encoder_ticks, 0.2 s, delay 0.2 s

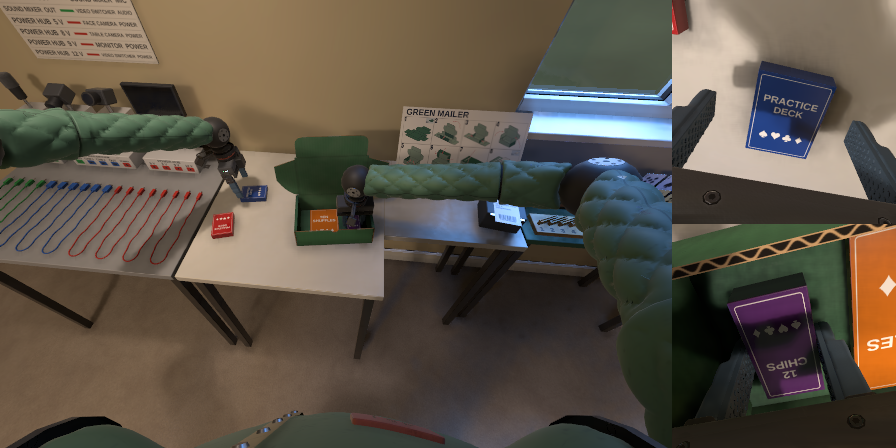R joints 71 32 -99 97 62 -71 69, 757 -57 20, 14 1 -99, -6 100 0, 45. L joints 86 42 -114 77 100 -58 -56, 891 331 66, 0 -14 -99, 100 6 0, 98. Torso joints 759. Base. Head 0 50. Camera 144 2 753, 64 0 -77, 0 -100 0
2853,2407,921,3156,2756,1244,2834,45,3029,2530,748,2926,3191,1386,1416,98,759,0,0,2048,2047,2616

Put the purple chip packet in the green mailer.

2856,2410,924,3163,2759,1238,2835,59,3016,2506,755,2905,3189,1387,1422,98,759,0,0,2048,2046,2616
